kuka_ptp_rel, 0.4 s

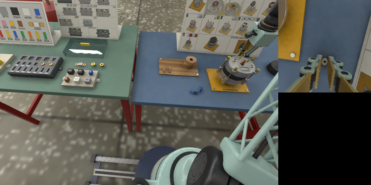R joints 31 43 97 0 40 59, 730 -416 826, 0 0 -100, 100 0 0, 15. Torso joints 28. Base. Camera 49 214 1443, 53 3 -85, 7 -100 0

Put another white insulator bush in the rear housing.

PTP_REL {A1 0.00, A2 -0.81, A3 -0.26, A4 0.00, A5 1.06, A6 -0.01}
GRIP(6.8)
